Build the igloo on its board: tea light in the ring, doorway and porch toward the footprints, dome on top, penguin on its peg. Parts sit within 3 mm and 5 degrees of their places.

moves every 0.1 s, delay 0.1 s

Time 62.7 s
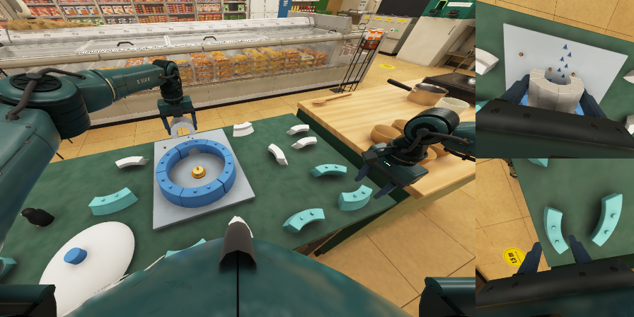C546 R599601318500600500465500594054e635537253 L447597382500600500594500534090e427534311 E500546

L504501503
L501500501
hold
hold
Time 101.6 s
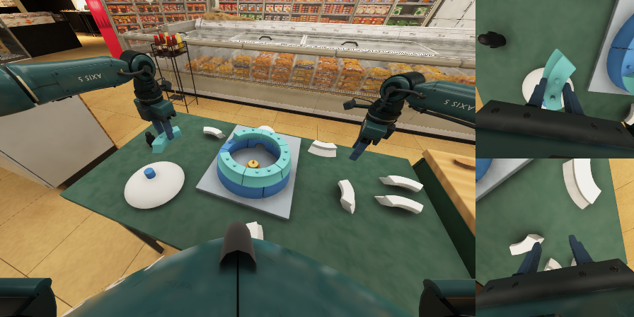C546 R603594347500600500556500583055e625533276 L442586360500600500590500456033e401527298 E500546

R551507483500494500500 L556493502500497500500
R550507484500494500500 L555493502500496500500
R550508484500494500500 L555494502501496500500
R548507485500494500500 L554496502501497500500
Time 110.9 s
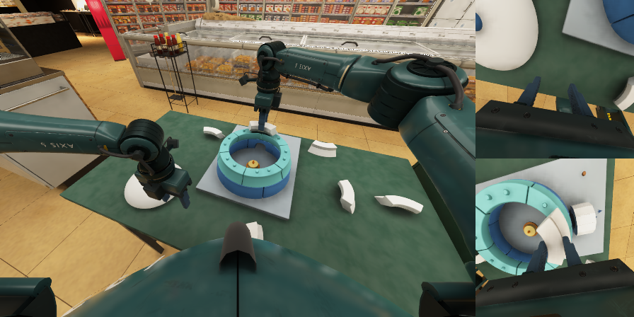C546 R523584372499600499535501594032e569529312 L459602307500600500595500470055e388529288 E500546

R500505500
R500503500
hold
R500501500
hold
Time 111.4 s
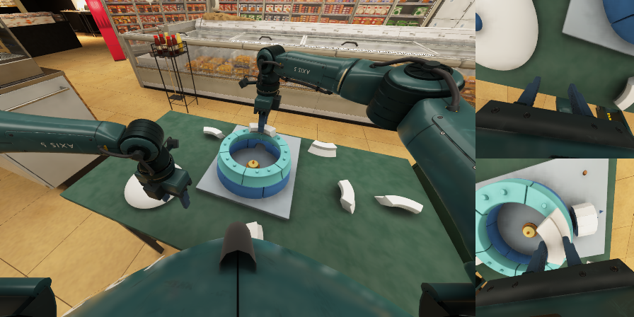C546 R523586372499600500535501594032e569530312 L459602307500600500595500470055e388529288 E500546

hold
R500502500500500500517
hold
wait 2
R500499500
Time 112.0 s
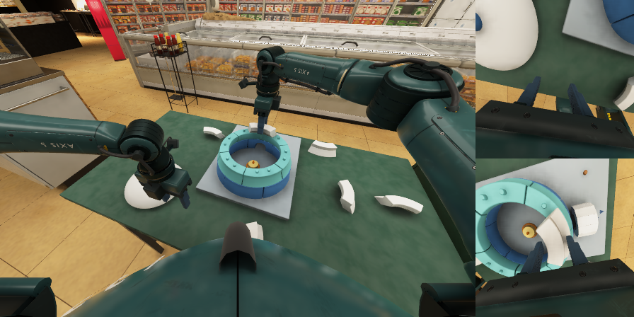C546 R523586372499600500535501594049e569530312 L459602307500600500595500470055e388529288 E500546

hold
R500498500 L502499499
R500495500 L505499498
R504489501 L514498494e511494510
R511483502 L527498488
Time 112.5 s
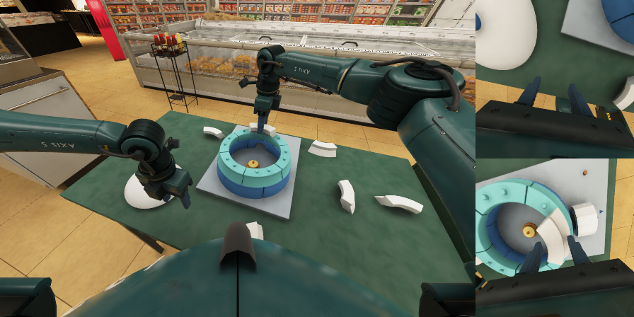C546 R523585372499600500535501594049e569530312 L460601306500600500595500470055e389529289 E500546

R524484503 L538499484
R539490503500499500500 L545500482
R548498505500498500505 L548500481
R552506505 L549500480e554496527
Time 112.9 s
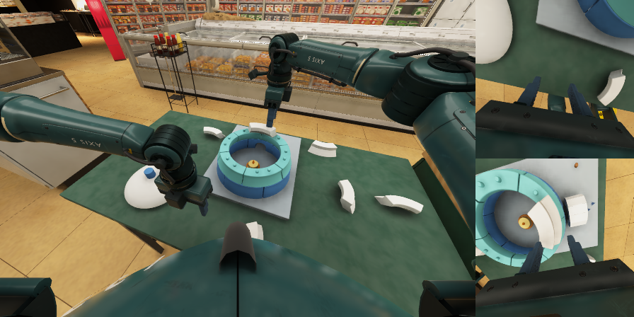C546 R533579373499600500534500594049e576527311 L475601300500600500595500470055e403527299 E500546

R552514505500499500500 L549500480
R551519505 L549500480
R550522505500499500500 L546501481
R550523505500499499500 L542501483
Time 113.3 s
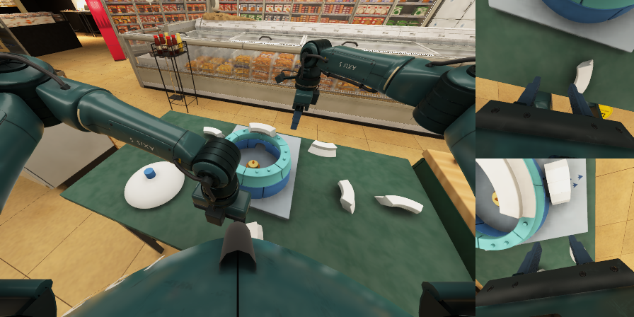C546 R555584375499600500532500595054e588530307 L496601292500600500595500470055e426526310 E500546

R550522505500499499500 L534501486501501500500
R550522505500499500500 L521502491
R549522505500499500500 L510502496500500499500
R545520505
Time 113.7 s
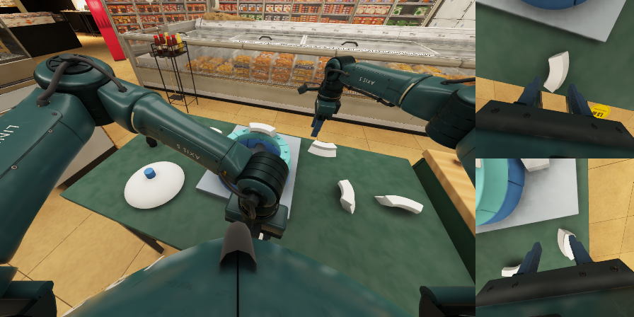C546 R577594378499600500531500595054e595535305 L511601285500600501595501469055e444528312 E500546

R536516504500499499500
R523510502 L500500500
R511505501
R504501501
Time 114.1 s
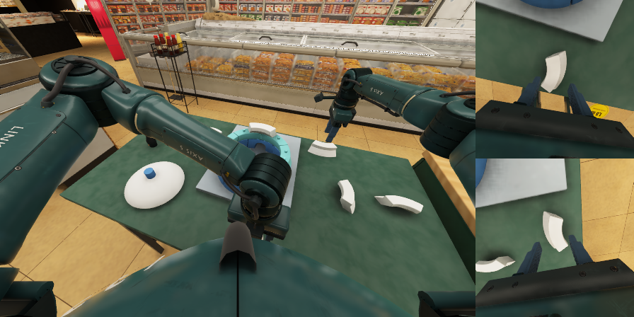C546 R593601379500600500530500596054e596540304 L512602285501600501595500469055e444528312 E500546

hold
hold
hold
hold
R500505500 L499504500
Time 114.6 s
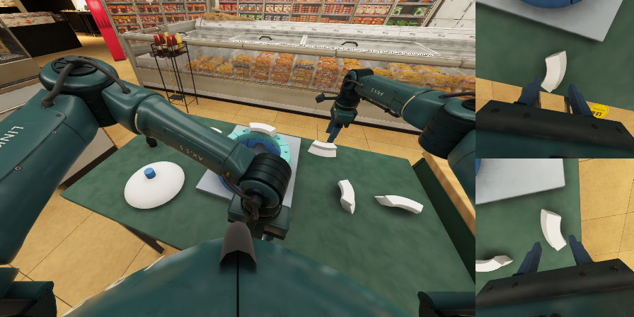C546 R594601379500600500530500595054e595540304 L512602285501600500595500469055e444528312 E500546

R500511500 L499510501
R500520500 L498519502501499499500
R500525500 L498524503
R499524500 L498523501
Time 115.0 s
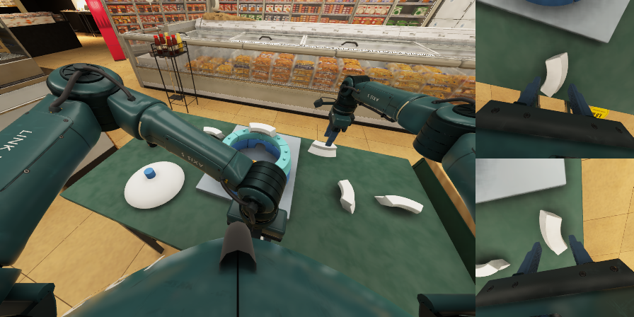C546 R594607379500600500530500595054e595542305 L511607286501600501595499470055e444531312 E500546

R499519500 L500519500
R500512500 L500512500
R501505500 L500505501
R500502500 L500501501
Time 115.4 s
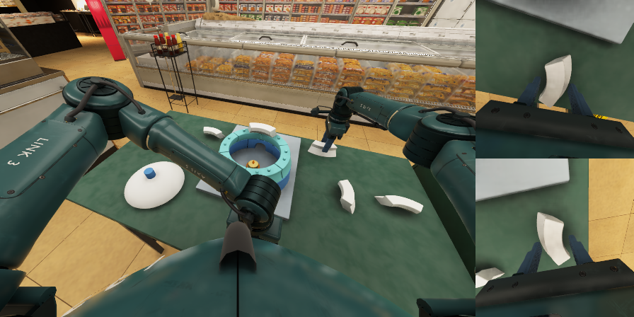C546 R594614379500600500530500595054e593547305 L511614286501600501595499470055e445535313 E500546

hold
hold
R500500500500500500460 L500500500500500500460
R500499500500500500460 L500500500500500500460
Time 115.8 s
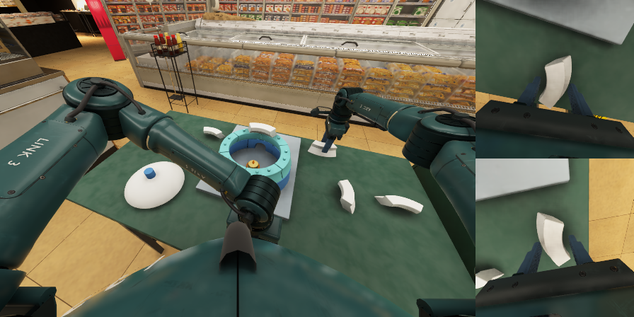C546 R594615379500600500530500595054e593547305 L511614286501600501595499470055e445536313 E500546

R500500500500500500460 L500500500500500500460
R500500500500500500460 L500500500500500500460
R500500500500500500467 L500500500500500500466
hold
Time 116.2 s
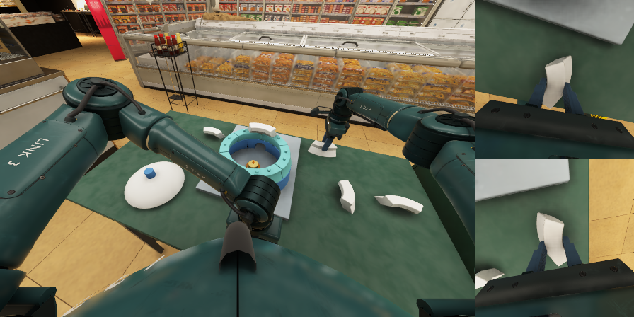C546 R594615379500600500530500595032e593547305 L511615286501600501595499470032e445536313 E500546

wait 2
R500497500 L500497500
R500492500 L500491500
R500479500 L500478500e496484499
R500467500 L499466500e493476498
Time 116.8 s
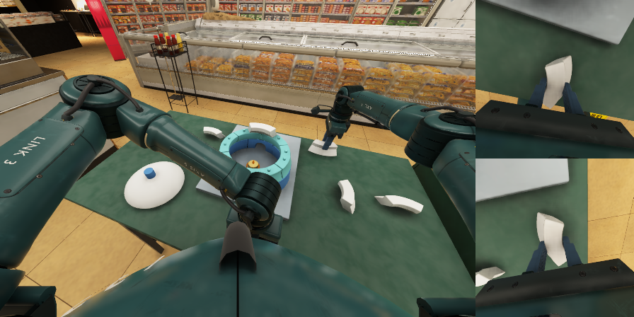C546 R594612379500600500530500595032e594546305 L511612286502600501595499470032e445535313 E500546

R496458498 L494460500500504500500
R490456495499499500500 L486460502500509500500
R478463490499497500500e510477493 L472470504500518500500
R466472484500496501500e514479490 L459481507500526501500
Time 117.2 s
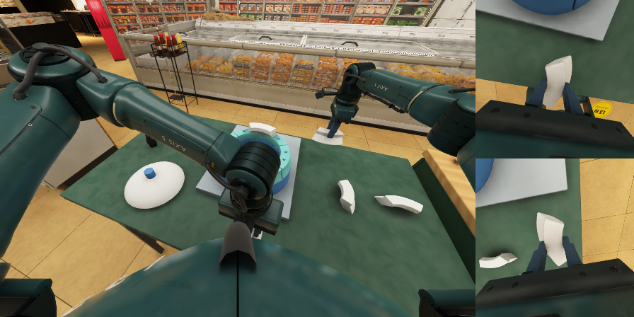C546 R591595378500600500529500596032e597538304 L507595287502600502592499461032e439525311 E500546

R459478480500496500500 L450488508500531501500
R456481479500496500500 L447491508500534501500
R454482478500495501500 L446492510500535501500
R453484477499495501500 L447492512500535501500
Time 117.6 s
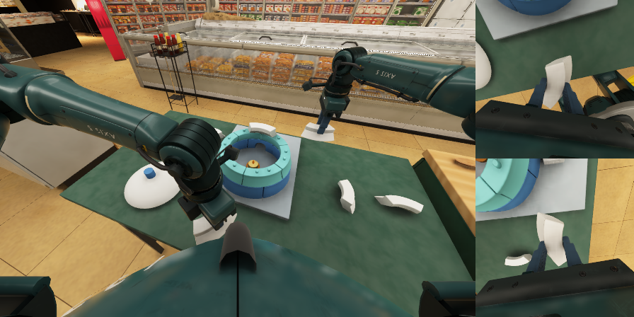C546 R573585369500600501522499598032e602530300 L485590290502600502564500423032e415523305 E500546

R453487477499495500500 L448492515500535501500
R452490477500495500500 L448492517500535501500
R452493477500495501500 L447492515500535501500e455508454
R451496477500494501500 L447493512500534501500e458508450
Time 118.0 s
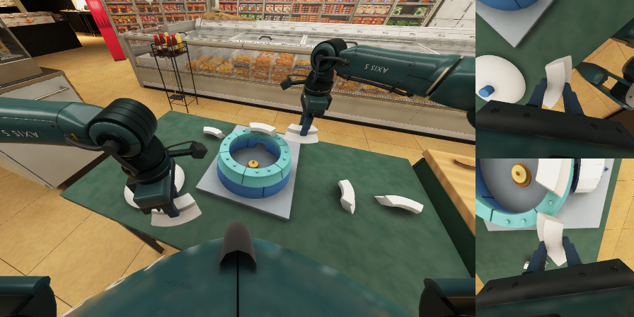C546 R553580359500600501515499599032e601526300 L462586296501600501518501402032e390527289 E500546

R451499477500494500500 L446493507500534501500e463511447
R451500477500495500500 L445492504500534501500e470512446
R451499477500495501500e477493510 L445492503500535501500
R451499476500495501500 L446493503500535501500
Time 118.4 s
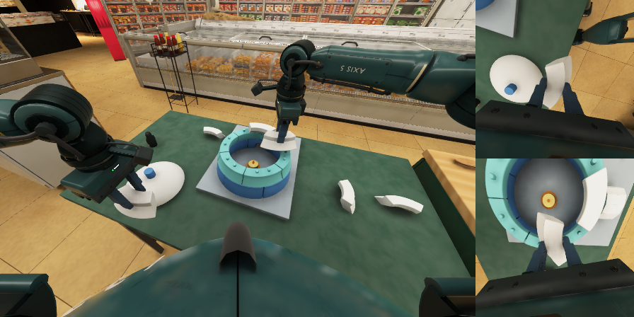C546 R532580349500600501507499600032e593524304 L439583299501600501467501406032e374531266 E500546

R452500477500495500500 L449493505500533501500
R452500477499495500500 L454493507499529501500
R451500476499494500500 L466495506499521501500
R451500476500494501500 L480497504500513501500
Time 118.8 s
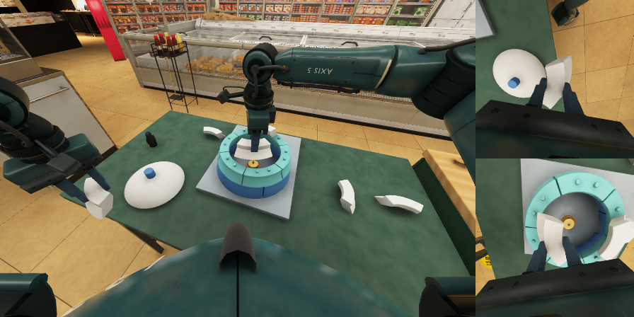C546 R511579339500600500499500600032e581522308 L418580300500600500429500430032e368537247 E500546

R451500477501495501500 L491499502
R452500477500495500500
R451500477500495500500 L500500501500500500500
R452500477500495501500e457497500
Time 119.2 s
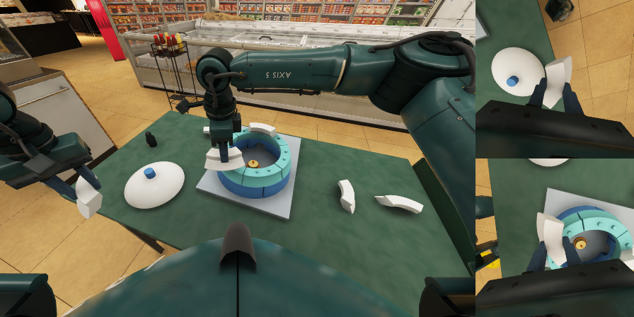C546 R489579328500600500491500600032e565522311 L414580301499600500424500435032e368537244 E500546

R455500478500495501500
R461501481500495500500
R472501487
R484500492
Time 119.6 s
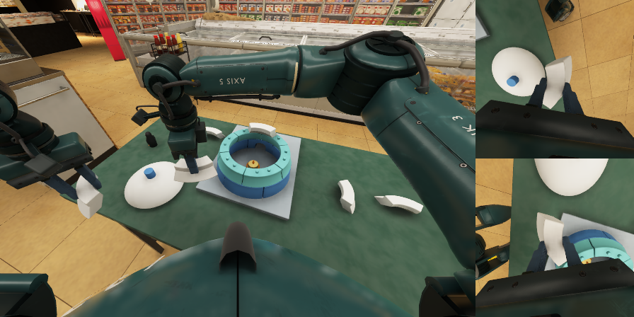C546 R471580319500600500483500599032e547521310 L414580301500600500424500435032e368537244 E500546

R494500497501499501500
R498500499
hold
hold
B500501497
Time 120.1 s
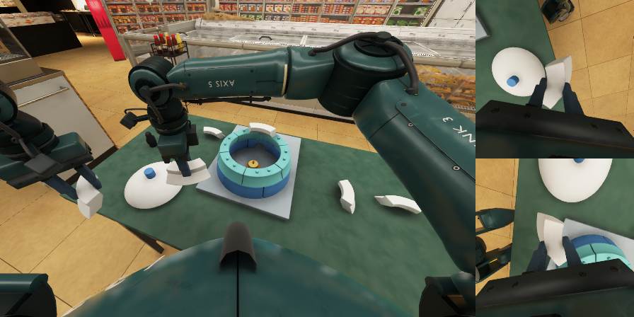C546 R468580318499600501483499598032e543521309 L414580301500600500424500435032e368537244 E500546

B501503487
B503505472
B504508457
B505510446
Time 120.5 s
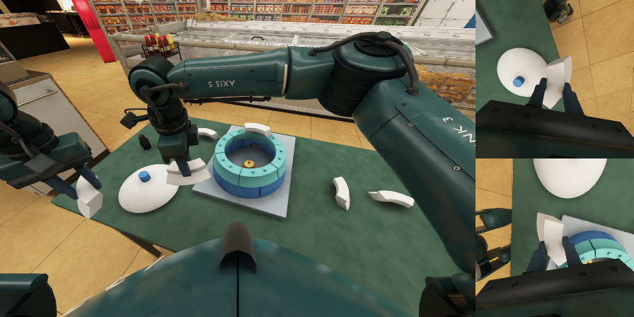C546 R468580318499600501483499598032e542521310 L414580301500600500424500435032e368537242 E500546

B506512437
B507513431
B508513427
B508513427
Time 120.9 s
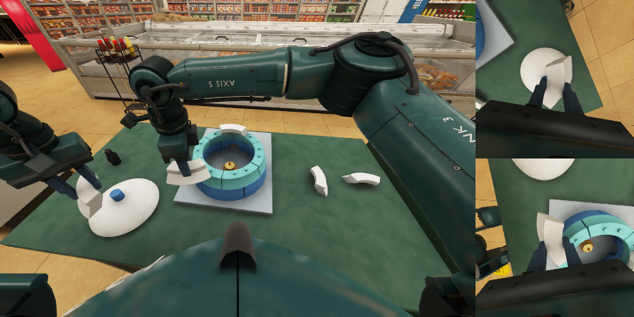C546 R468580318499600501483499598032e542521310 L414580301500600500424500435032e368537240 E500546

B507513430
B506512437
B505510446
B504508458
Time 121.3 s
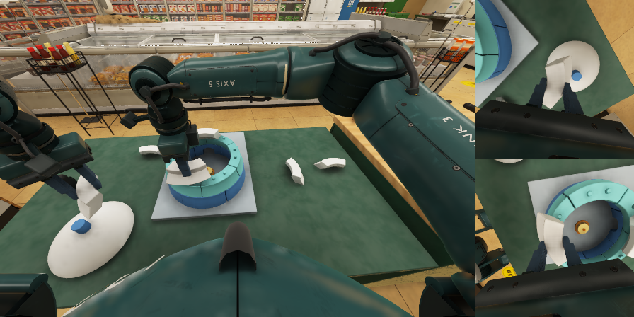C546 R468580318499600501483499598032e542521310 L414580301500600500424500435032e368537241 E500546

B503505471
B502502486
hold
hold
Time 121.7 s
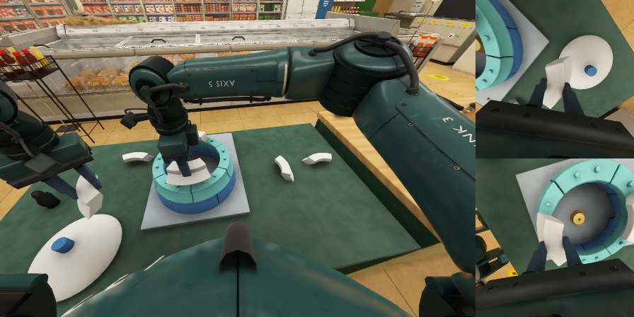C546 R468580318499600501483499598032e543521309 L414580301500600500424500435032e368537244 E500546

hold
hold
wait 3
R500502500
R500504499
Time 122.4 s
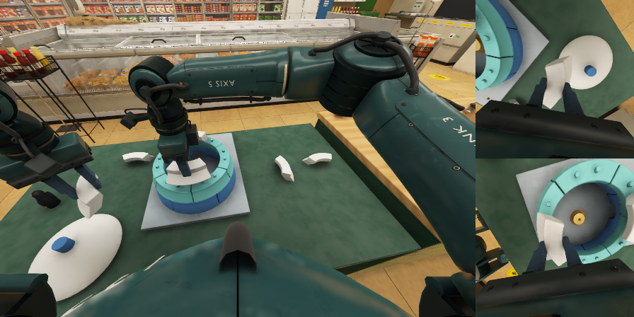C546 R468580318499600501483499598032e543521309 L414580301500600500424500435032e368537244 E500546

R500507499
R500509499
R500509500
R500507500
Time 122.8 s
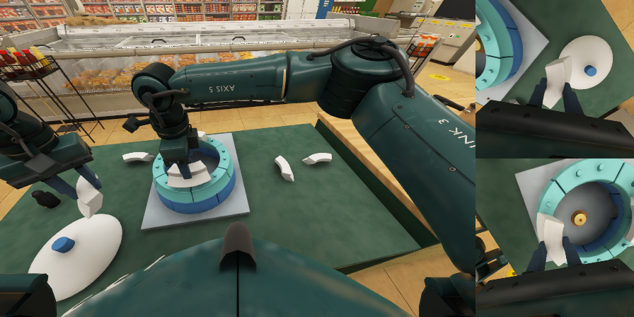C546 R468583318499600501483499598032e543523310 L414580301500600500424500435032e368537244 E500546

R500506500
R501505500
R501506500
R501506500
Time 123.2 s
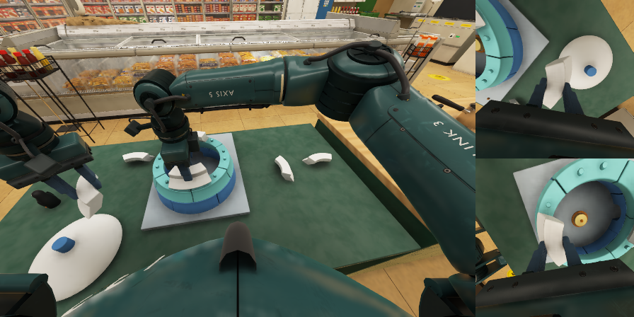C546 R468585318500600501483499598032e543524310 L414580301500600500424500435032e368537244 E500546

hold
hold
R501506500
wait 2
R501503500
R501499500
R501495500
R501492500
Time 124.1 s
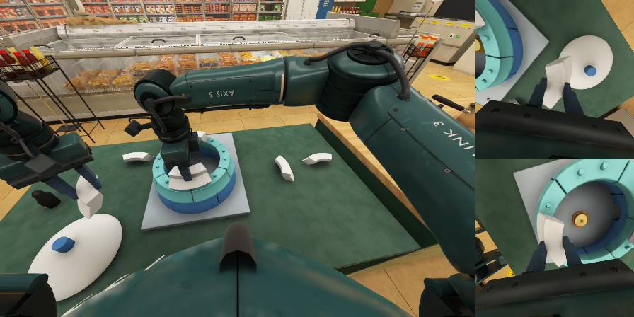C546 R468585318500600501482499598032e543524310 L414580301500600500424500435032e368537244 E500546

R500494500
hold
hold
hold
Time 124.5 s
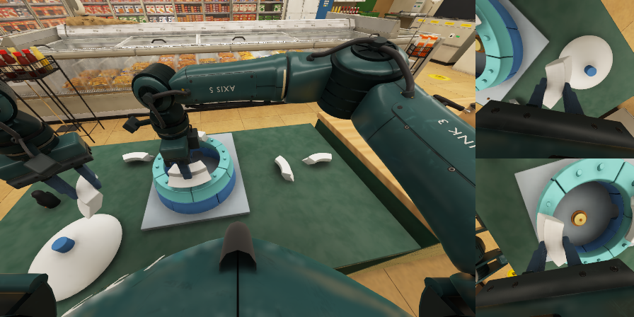C546 R468582318499600501483499598032e543523310 L414580301500600500424500435032e368537244 E500546

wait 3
R500501499
R500502499
R500504500
R500506500500501501500
R500507500
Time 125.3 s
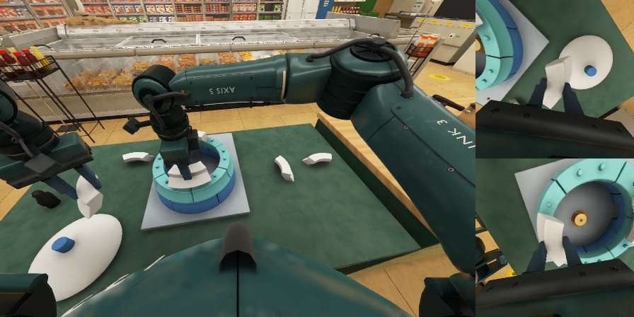C546 R468583318499600501483499598032e543523310 L414580301500600500424500435032e368537244 E500546

R501506500500500500500
R500504500
hold
hold
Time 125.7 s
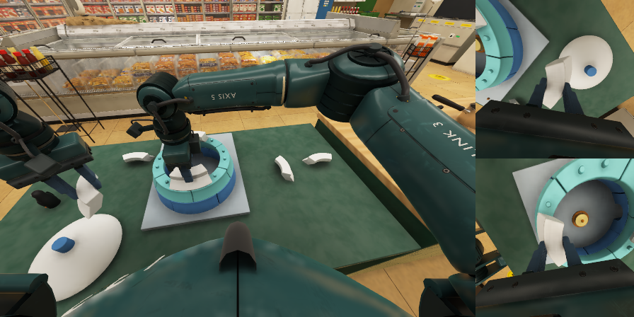C546 R469586318499600501483499599032e544524310 L414580301500600500424500435032e368537244 E500546

R500500500
hold
hold
hold
R500500500500500500517
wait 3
